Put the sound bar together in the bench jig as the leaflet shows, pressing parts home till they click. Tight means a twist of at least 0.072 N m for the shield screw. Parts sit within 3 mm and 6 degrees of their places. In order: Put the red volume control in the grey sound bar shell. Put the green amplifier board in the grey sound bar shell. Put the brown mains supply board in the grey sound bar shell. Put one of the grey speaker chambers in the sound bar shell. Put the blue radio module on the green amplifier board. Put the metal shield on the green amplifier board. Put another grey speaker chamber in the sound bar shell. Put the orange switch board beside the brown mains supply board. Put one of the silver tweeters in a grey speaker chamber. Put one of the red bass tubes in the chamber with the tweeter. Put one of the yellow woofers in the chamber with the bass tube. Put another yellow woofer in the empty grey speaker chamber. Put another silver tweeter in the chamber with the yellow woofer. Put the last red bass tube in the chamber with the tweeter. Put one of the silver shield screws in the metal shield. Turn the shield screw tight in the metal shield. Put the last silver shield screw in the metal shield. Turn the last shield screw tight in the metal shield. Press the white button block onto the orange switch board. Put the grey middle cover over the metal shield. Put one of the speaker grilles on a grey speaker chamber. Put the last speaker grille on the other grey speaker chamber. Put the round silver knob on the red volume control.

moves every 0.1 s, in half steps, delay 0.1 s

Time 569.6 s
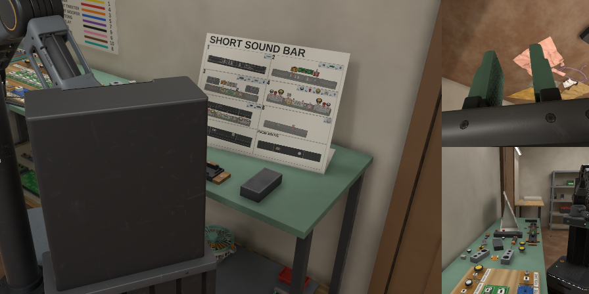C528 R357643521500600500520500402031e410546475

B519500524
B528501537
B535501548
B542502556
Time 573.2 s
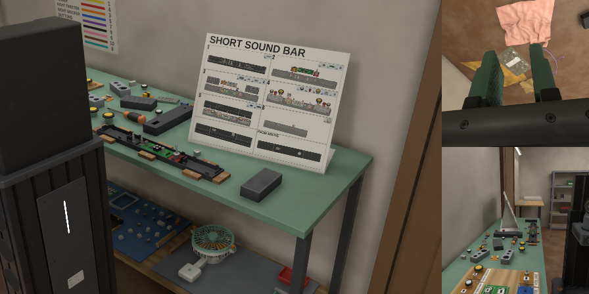C528 R242643534500600500565500424031e311546520

B520499417
B521499414
B522499410
R502500501 B522498408
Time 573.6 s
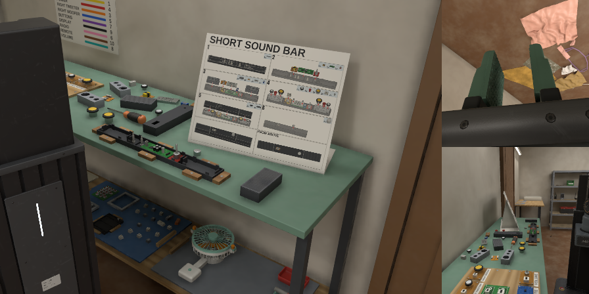C528 R246643563500600500549500413031e311546539

B522498406
B522498406
B523498407
B523498406
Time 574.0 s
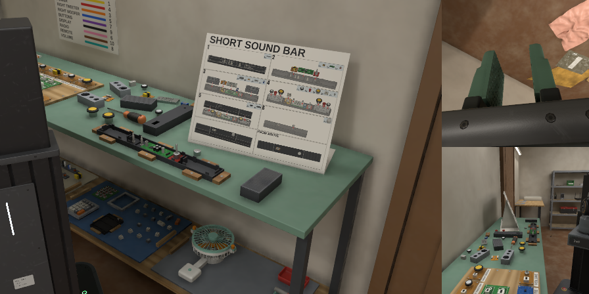C528 R262643603500600500522500402031e316546559

B523498406
B523497407
B523497408
B522497410
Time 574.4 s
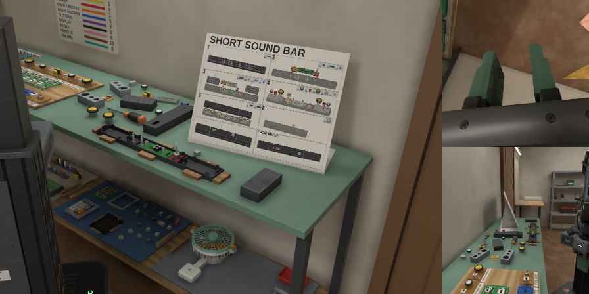C528 R286643635500600500496500400031e327546578

B521497414
B521498418
B521498421
B520498423
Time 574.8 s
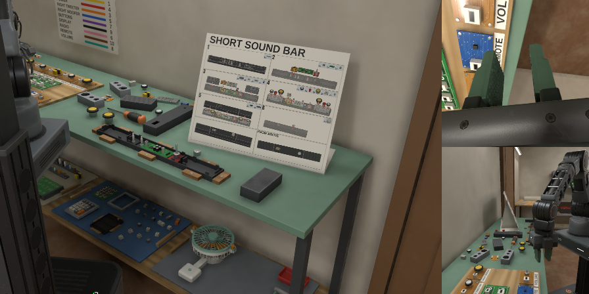C528 R316643659500600500471500404031e342546593

B518498426
B517498431
B517498436
B516498440
